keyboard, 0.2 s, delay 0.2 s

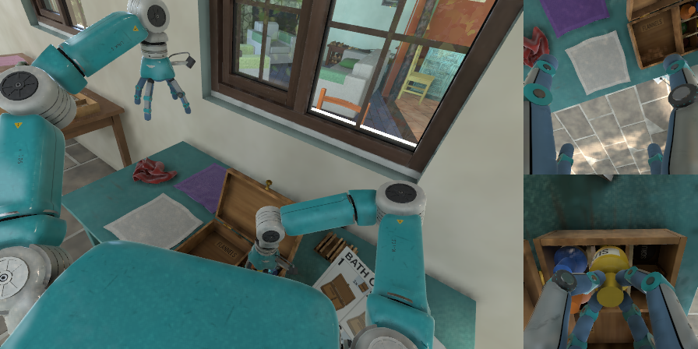R 64 684 412, -1 100 0, -99 -1 -14, 19, tips 0 -17 123, 16 0 123, 0 16 123, -16 0 123. L -243 305 666, 0 100 0, 98 0 -20, 126, tips 0 73 123, 73 0 123, 0 -73 123, -73 0 123. Base. Camera 811, 6 61 79, 100 -10 0

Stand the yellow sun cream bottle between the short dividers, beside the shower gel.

R> f5 x15
